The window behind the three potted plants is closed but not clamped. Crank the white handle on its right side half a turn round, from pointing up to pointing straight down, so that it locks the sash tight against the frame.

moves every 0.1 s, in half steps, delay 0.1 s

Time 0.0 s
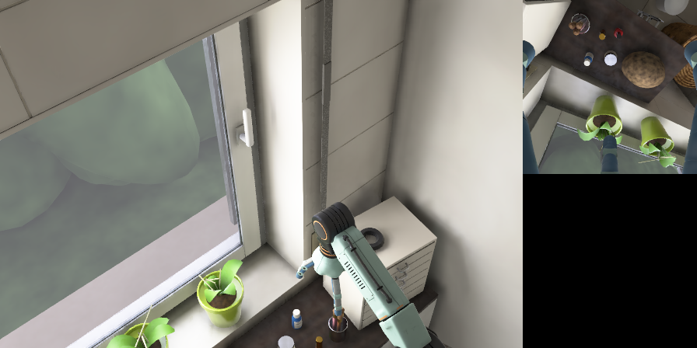C547 R525828459500600500423500436142t500418647i571541647m429541647e569808396

hold
R500494500
R500480500e500482500
R500464500e502462498
R498452502e500452500
R498448502500500500500e499454504
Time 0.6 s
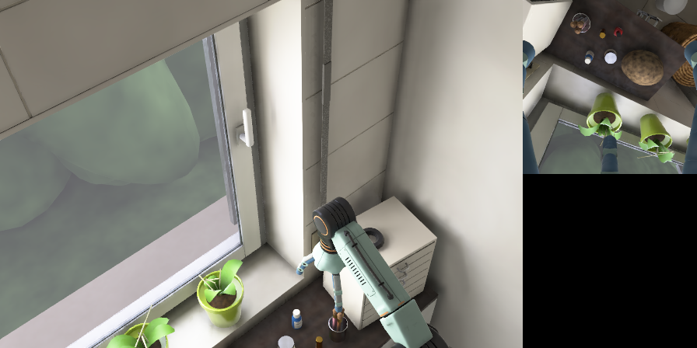C547 R525820459499600500423500436142t500418647i571541647m429541647e568801396

R500448500e498454502
R500454498e502452498
R500468500e507448491
Re508460489
hold
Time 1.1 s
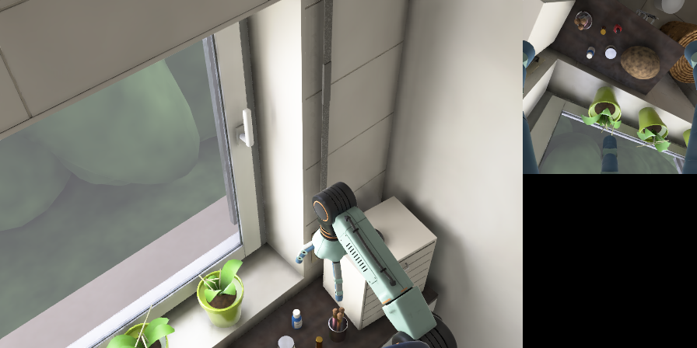C547 R524810459499600500423500436142t500418647i571541647m429541647e569788395

hold
hold
hold
R499494504503508504500t500502500i498499500m502499500
R499488504505516507500t500512500i490494500m510494500
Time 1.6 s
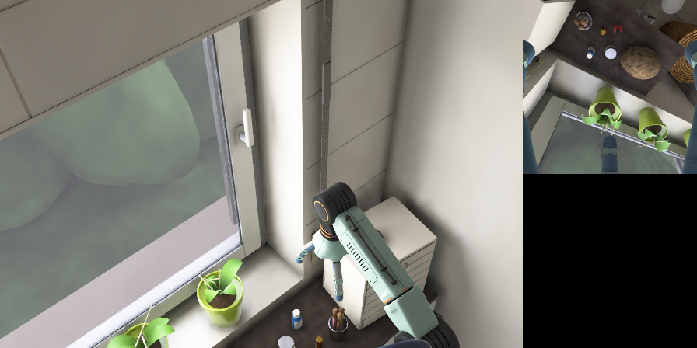C547 R524810459498600501422499438142t500419647i570541647m430540647e570788395

R499482504506524513500i490494500m510494500
R497478507509528517500t500510499i491495499m509495499
R498478511509530517500t500507499i491495499m509495499
R496478511507532519500t500506500i490495500m510495500
R496478511507532519500t500505500i489494500m511494500
